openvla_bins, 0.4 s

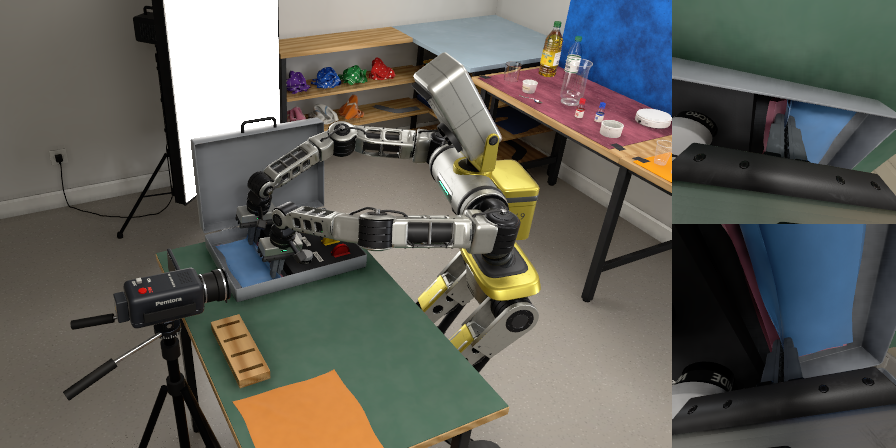R -251 48 1953, -20 76 62, -89 13 -44, 3. L -171 137 1818, -20 76 62, -89 13 -45, 3. Base. Camera 1130, 3 -84 -54

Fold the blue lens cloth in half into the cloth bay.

128 128 128 128 128 128 39 128 128 128 128 128 128 41 128 128 128
